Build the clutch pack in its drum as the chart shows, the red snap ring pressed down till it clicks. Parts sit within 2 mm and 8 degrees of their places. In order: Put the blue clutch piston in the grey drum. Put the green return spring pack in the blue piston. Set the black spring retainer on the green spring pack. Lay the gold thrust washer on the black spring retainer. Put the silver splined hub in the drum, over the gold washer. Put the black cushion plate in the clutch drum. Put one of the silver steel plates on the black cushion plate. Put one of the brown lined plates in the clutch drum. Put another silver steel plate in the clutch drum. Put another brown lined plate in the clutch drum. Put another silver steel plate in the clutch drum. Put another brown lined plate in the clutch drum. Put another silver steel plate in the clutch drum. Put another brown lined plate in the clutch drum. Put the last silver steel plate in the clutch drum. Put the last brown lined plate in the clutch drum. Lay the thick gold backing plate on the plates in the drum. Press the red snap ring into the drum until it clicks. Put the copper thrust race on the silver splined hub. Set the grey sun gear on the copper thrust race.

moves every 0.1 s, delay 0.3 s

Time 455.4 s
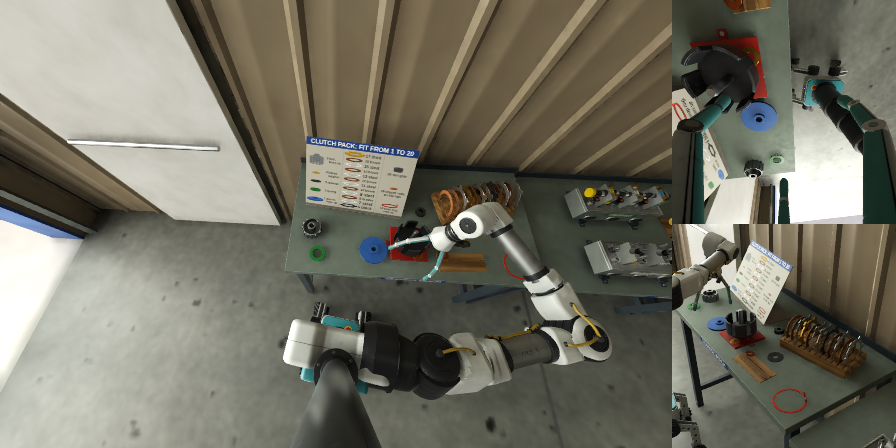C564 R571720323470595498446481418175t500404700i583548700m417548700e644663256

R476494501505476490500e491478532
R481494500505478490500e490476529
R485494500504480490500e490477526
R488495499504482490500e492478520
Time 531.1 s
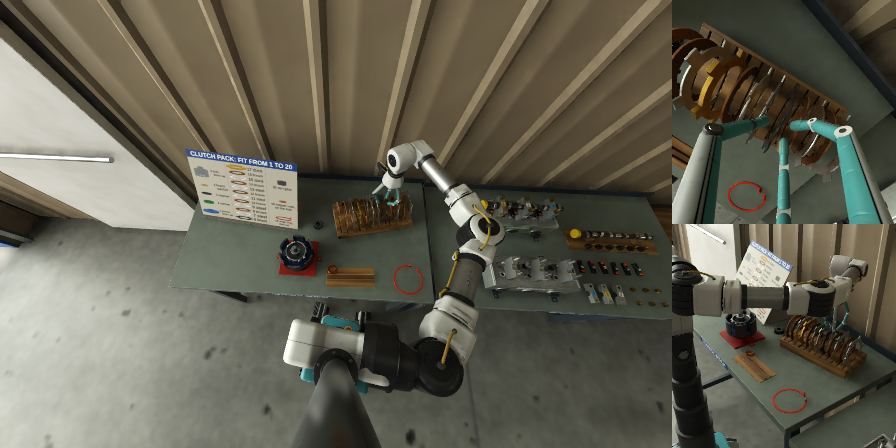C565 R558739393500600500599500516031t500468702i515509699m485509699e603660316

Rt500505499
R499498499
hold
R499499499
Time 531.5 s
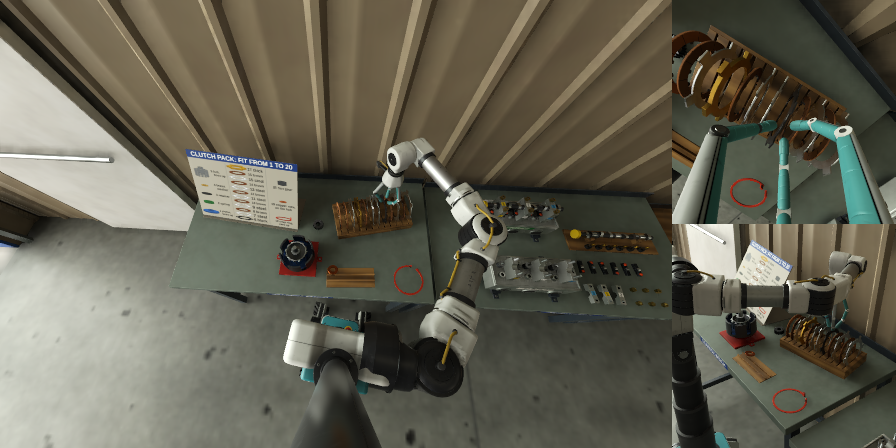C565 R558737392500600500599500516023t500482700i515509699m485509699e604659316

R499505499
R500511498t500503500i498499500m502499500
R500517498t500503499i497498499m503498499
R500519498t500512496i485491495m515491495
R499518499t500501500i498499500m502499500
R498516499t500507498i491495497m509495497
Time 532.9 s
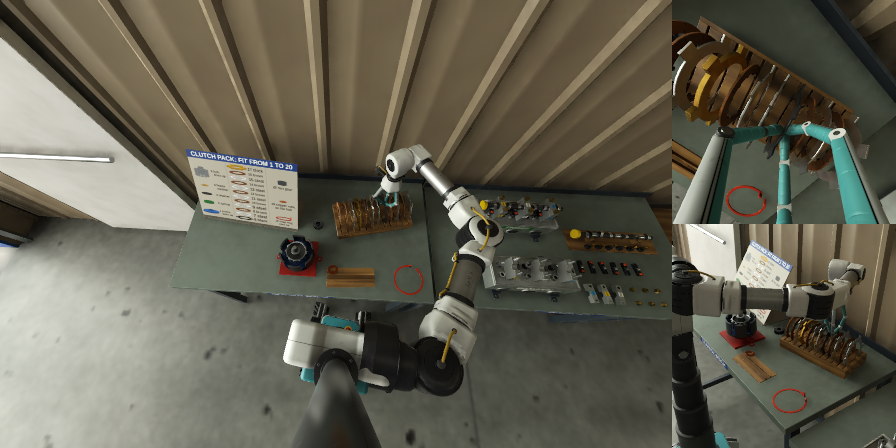C564 R558745392500600500599500516001t500492698i505504697m495504697e604663316

R499499499t500497500i503502501m498502501
R499501500m498501501
R499502501t500505499i496498499m504498499
Rt500510497i489494496m510494496
Rt500501501i498499501m502499501
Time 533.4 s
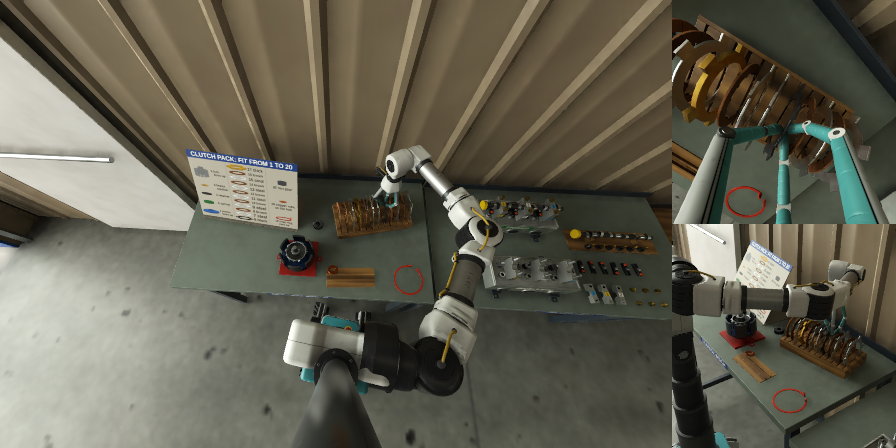C565 R558745392500600500599500516007t500490699i508505699m492505698e604663316

Rt500496502i499499502m501499502
Ri498499501
Rt500499500i499500500m501500500
R499494499t500506498i494497497m506497497
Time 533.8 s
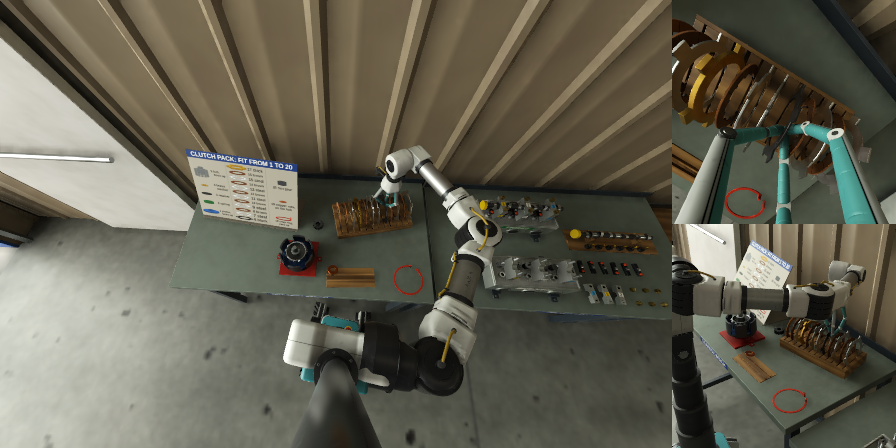C565 R558746392500600500599500516001t500493699i506503699m494503699e604664316

R499484499t500510497i489494495m511494495
R499469498t500510497i487493495m512493495
R499453498m512494495e505477498
R501448486i488494495m512494495e514475492
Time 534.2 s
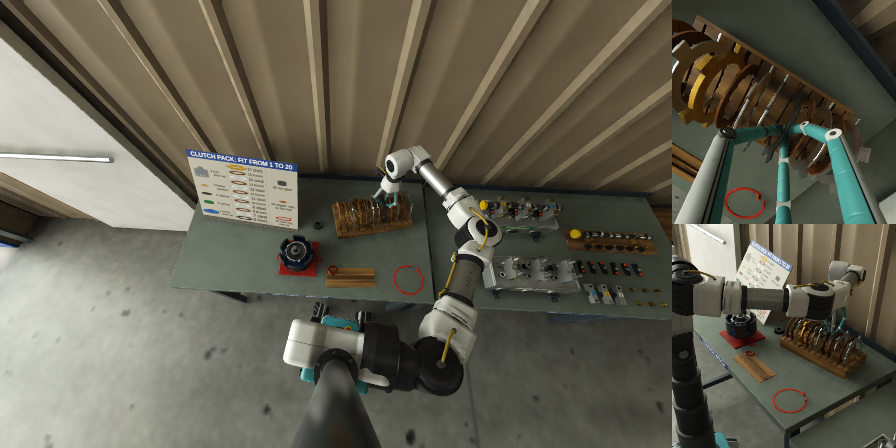C565 R558746392500600500599500516000t500493699i505502699m495502699e603664316

R504455467t500508497e527479482
R507470447e540486470
R510484434e547493461
R511492427e546497459
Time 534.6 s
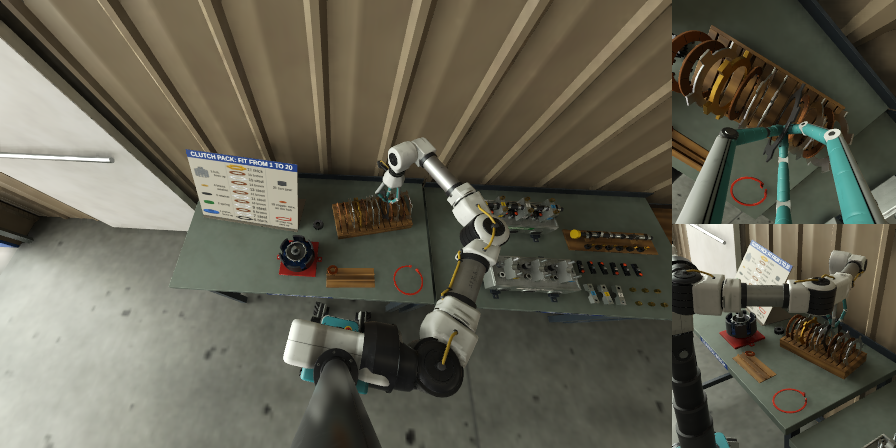C565 R559732390500600500599500516000t500495698i504502699m495502699e607657314

R510496424e545501455
R504500424499501500500e539501458
R494501425
R479505430499503500500
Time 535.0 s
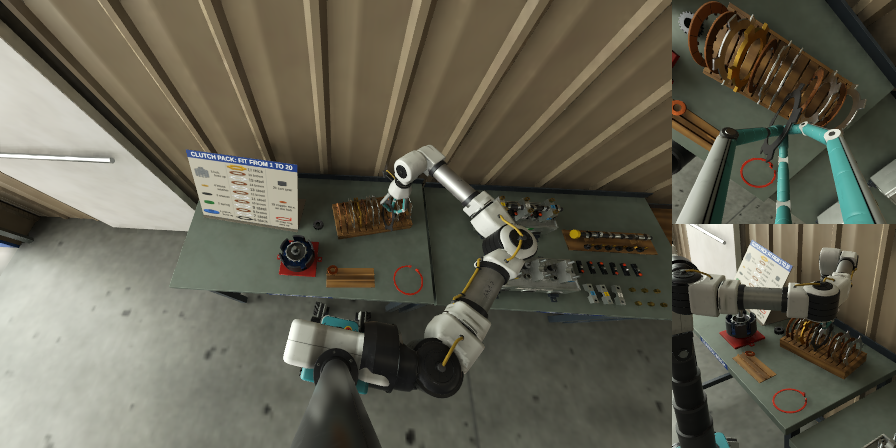C565 R562729370500600501599499516000t500495698i504502699m495502699e621655303

R463507438499504500500
R450509446499505500500
R441510452499505500500
R437511455499505500500
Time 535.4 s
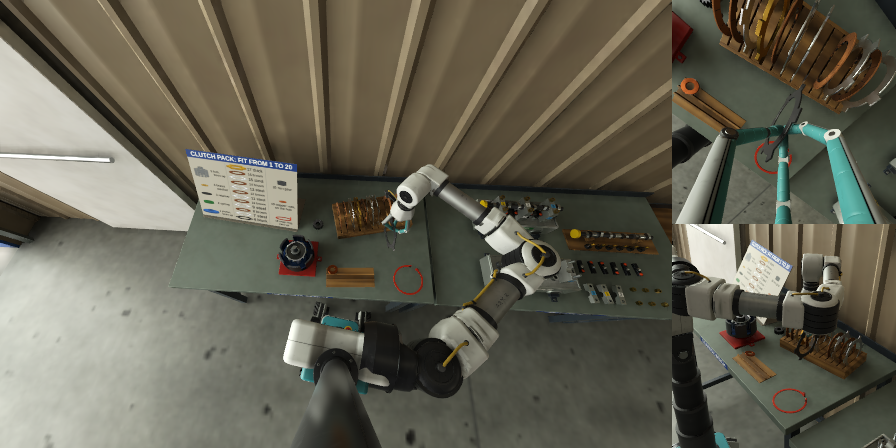C564 R558730349500600501599500514000t500495698i504502699m495502699e627655295

R436511456499505500500
R436511456500505500500
R437511457500505501500e465510532
R437511457500506501500e458509534
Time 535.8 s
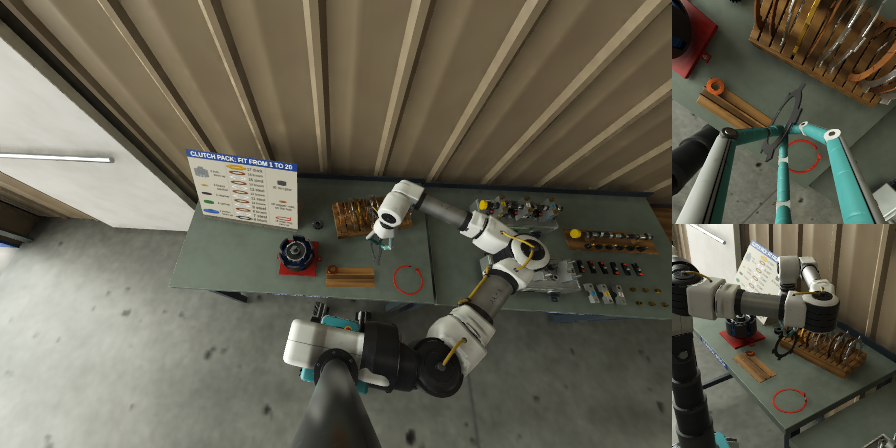C564 R543733337501600500600499509000t500495698i504502699m495502699e624657299

R437511457500506501500e452510535
R442515460500505501500e453515531
R453522468500504500500
R468526477
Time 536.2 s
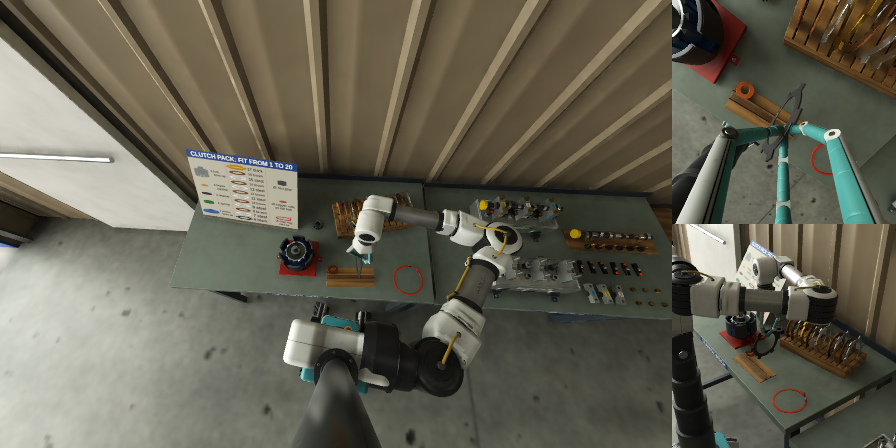C564 R522737322500600500600500503000t500495698i504502699m495502699e609661313

R482525487
R492518493
R497510497
hold
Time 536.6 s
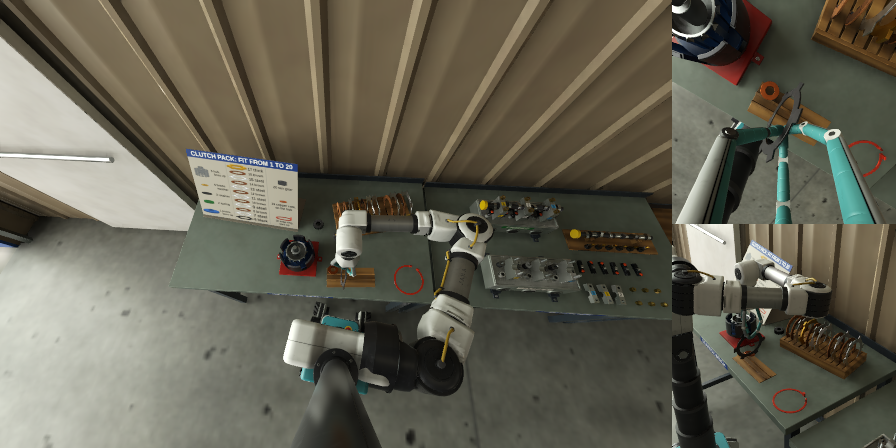C565 R511743315501600500600499499000t500495698i504502699m495502699e600665319

hold
hold
hold
hold
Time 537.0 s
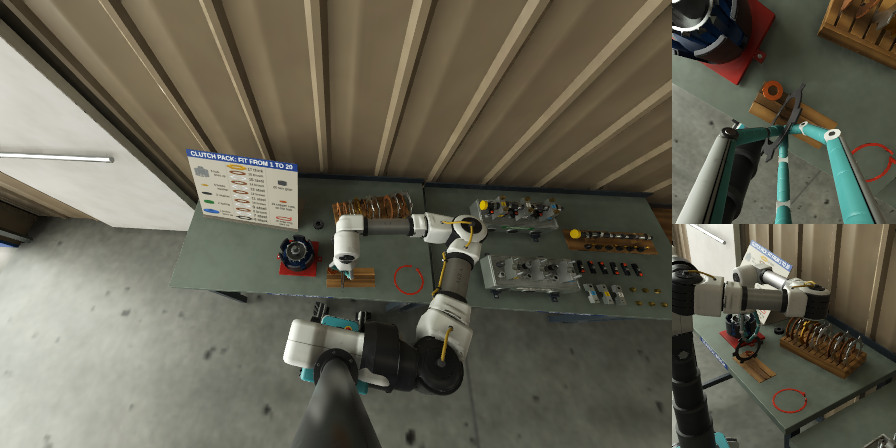C565 R510747314500600500600500499000t500495698i504502699m495502699e598668320

R499500499
R499501500
hold
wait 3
R507500499t500506498i490494495m511495495
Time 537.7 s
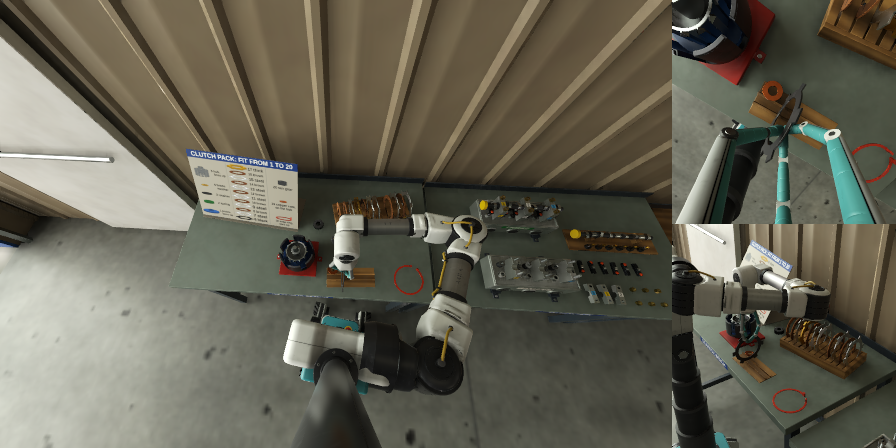C565 R510747314500600500600500499000t500495698i504502699m495502699e598668320

R514501499t500501500i496498498m504499498
R521503499t500495501i504503500m496503500
R525505499t500493501i506504500m494504500
R528508499
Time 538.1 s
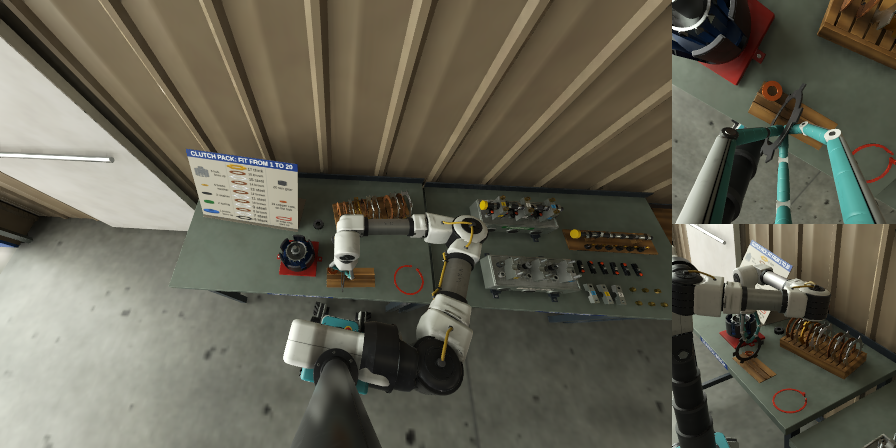C565 R512747314500600500600500499000t500495699i505502699m495502699e600668319

R531511499
R535517499
R537523499
R537530499
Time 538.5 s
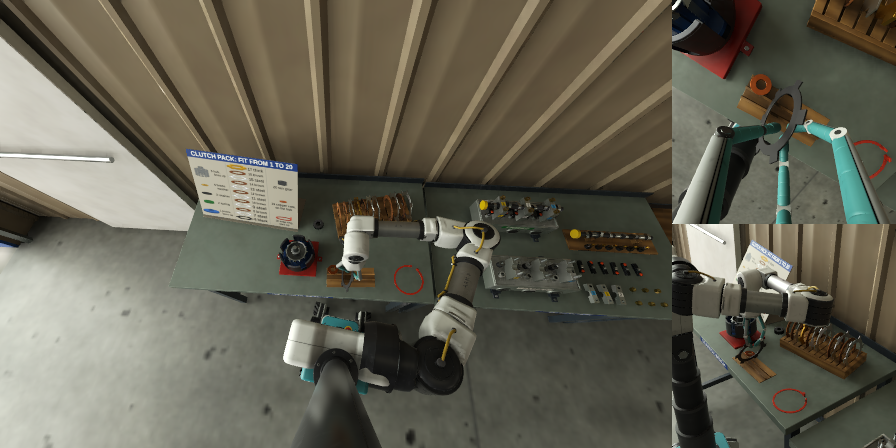C565 R520750314500600500600500499012t500488700i510506700m490506699e608668313

R534535499
R530539499
R525541499
R518538499
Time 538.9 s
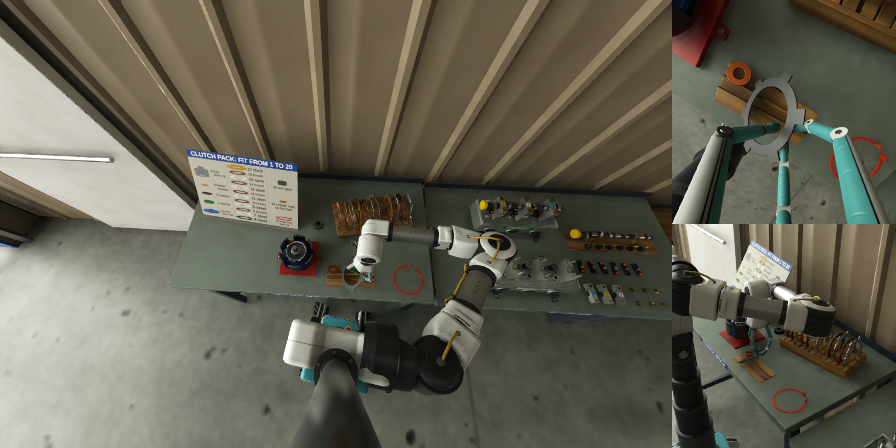C564 R529756314500600500600500499012t500488700i511506700m489506699e615670307

R513532499t500497500i503501500m497501500
R507521499t500492500i508504500m492504500
Rt500489499i509505500m491505500
hold
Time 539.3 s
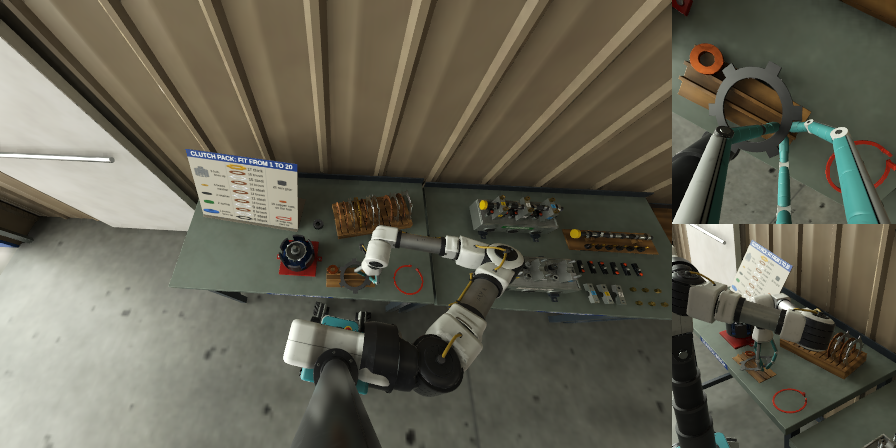C564 R537770314500600500600500499015t500486700i511507700m488507699e621676298

Rt500498500i502501500m498501500
hold
R498497499
R496490499t500501500e501492502
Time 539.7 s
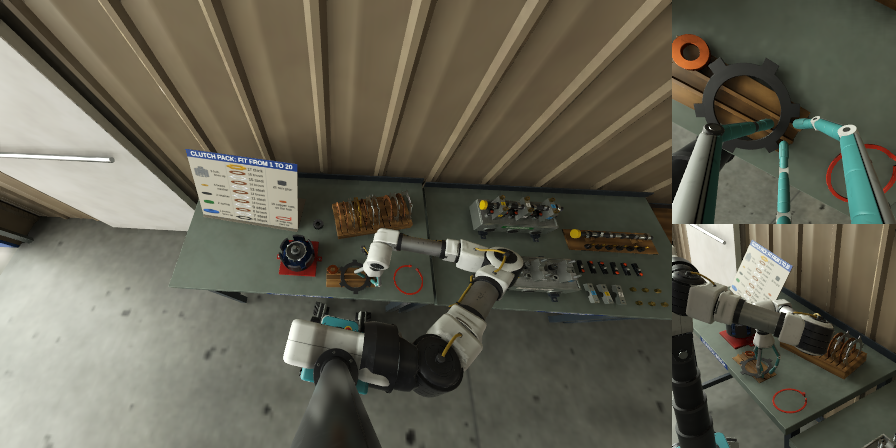C564 R538773314500600500600500499034t500475699i520512700m480512699e622677297

R492482499500499500500t500497500i503502500m497502500
R486483499500494500500t500492500i508504500m493504500
R480488499500488500500t500487500i512507500m488507500
R477495499500482500500t500484500i514508500m486508500
R476499499500478500500t500483500i515509500m485509500
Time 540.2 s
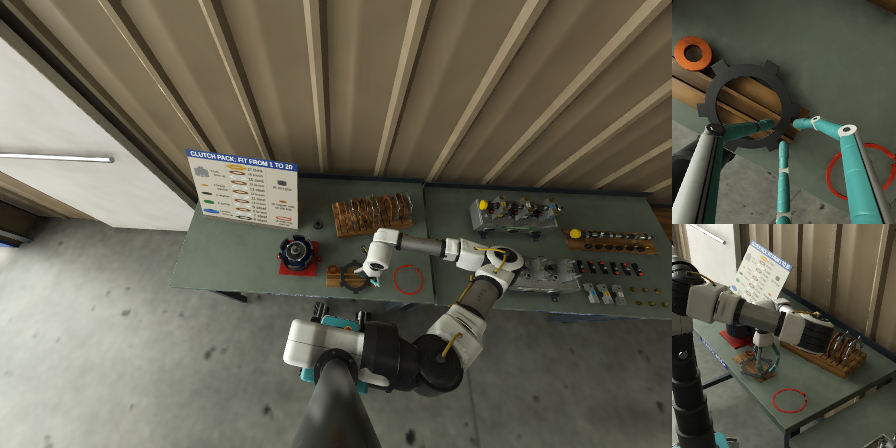C564 R538771314500600500600500499035t500476700i520512700m479512699e622675298

R477501499500476500500t500483500i515509500m485509500
R478501499500476500500t500484500i515509500m485509500
R479501499500477500500t500484500i515508500m485508500
R480500499500478500500t500484500i515508500m485508500
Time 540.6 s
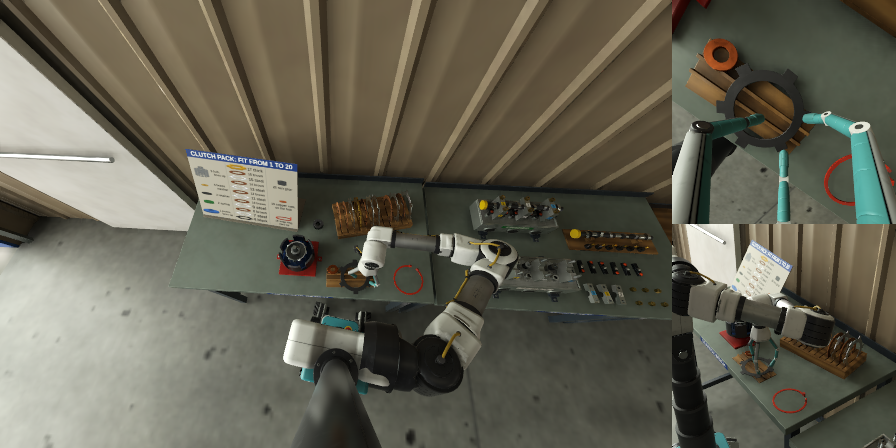C564 R531768314500600500599500517079t500454700i539523700m461523700e616675304

R483500499500482500500t500484500i514508500m485508500
R487500499500486500500t500484500i514509500m486509500
R492500500t500483500i514509500m486509500
Rt500484500i514508500m486508500
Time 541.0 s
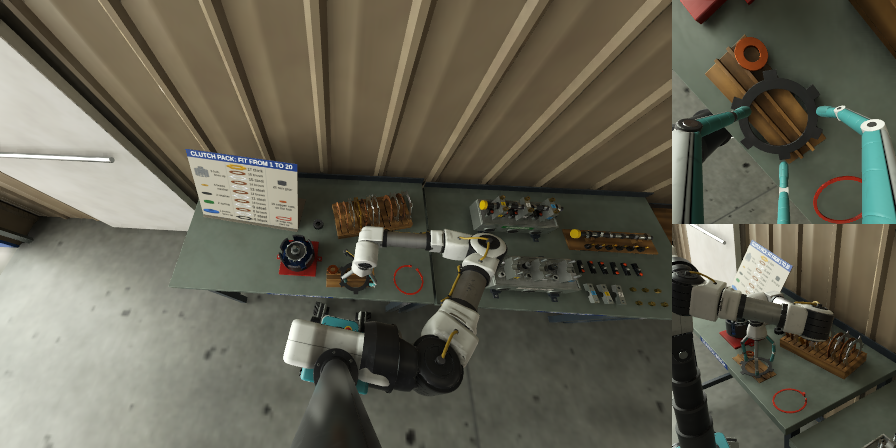C564 R525769314500600500592500540124t500432700i559534700m441534700e610675309

Ri509505499
R498499499
hold
hold
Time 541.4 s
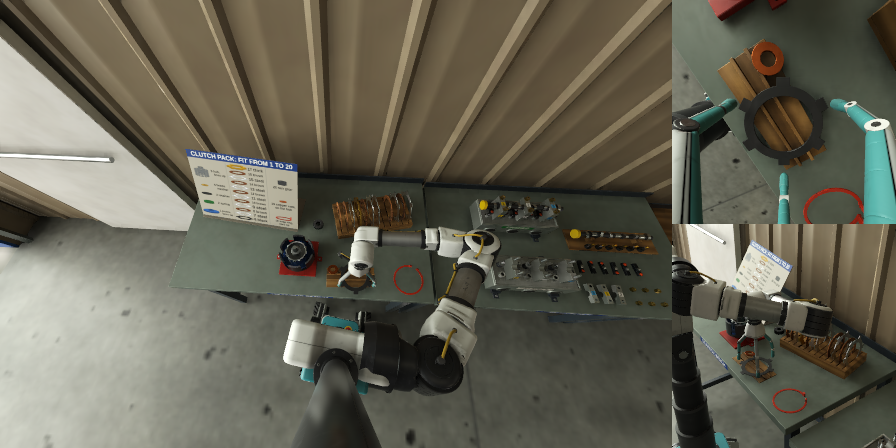C564 R523769314500600500587500549169t500409700i578545700m421545700e609675311

R498506500
R497513500500499499500
R497517500
R497516500
R498511500
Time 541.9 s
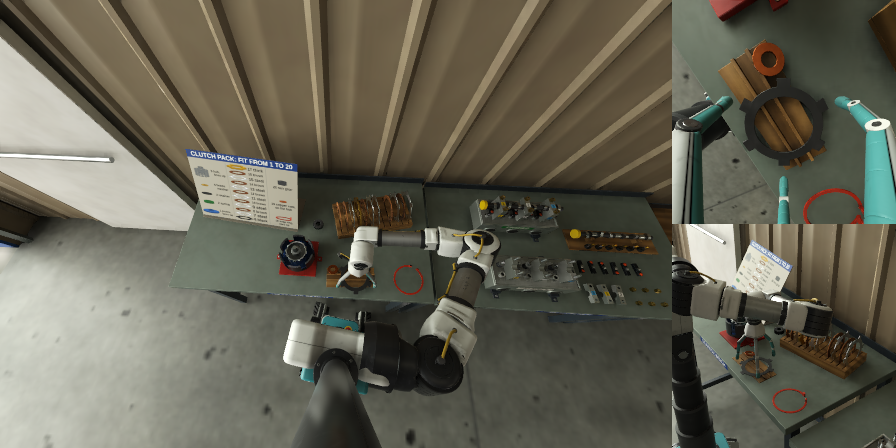C564 R523770314500600500587500549172t500407700i580546699m420546700e608676311

hold
R499502499
Rt500502500i497498500m502499500
R499500499t500508500i492496500m507496500
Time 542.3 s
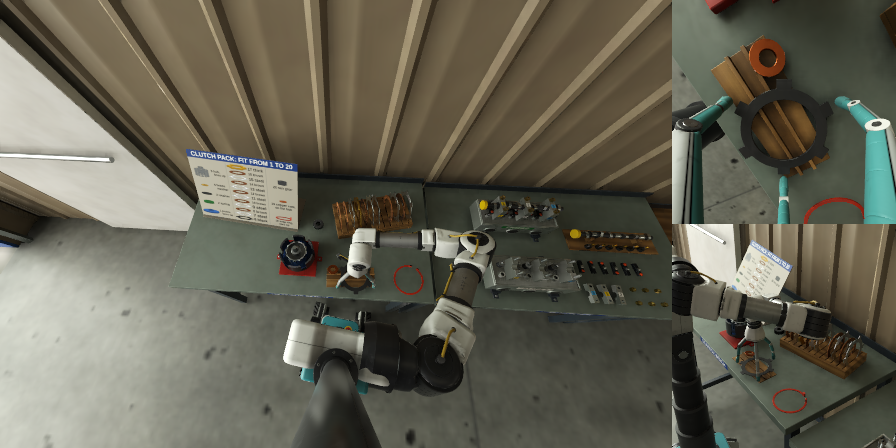C564 R523774314501600500587499550172t500407700i580546699m420546700e607678311

Rt500512500i489494500m510495500
Rt500512500i490494500m509495500
Rt500512500i501500500m499501500
Rt500505501i492496502m507496502
